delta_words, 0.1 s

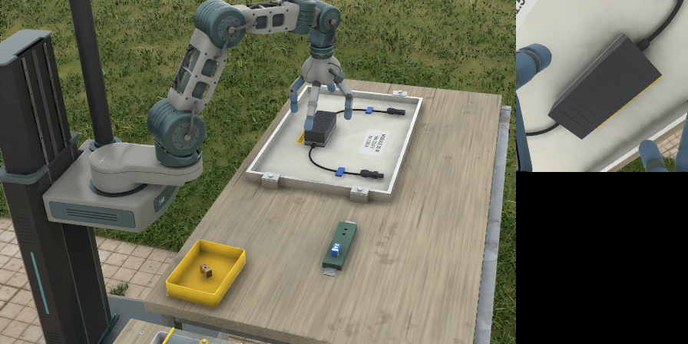R 138 821 1664, -1 100 1, -94 -1 34, 128, tips 0 -74 158, 122 0 140, 0 73 158, -120 0 142. Base. Camera 898, -2 52 85, 100 4 0

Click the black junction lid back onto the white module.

R left 15 up 45 near 4 tipaway 0 open 32t500484500i502500498m500521499r497500497 B500500500
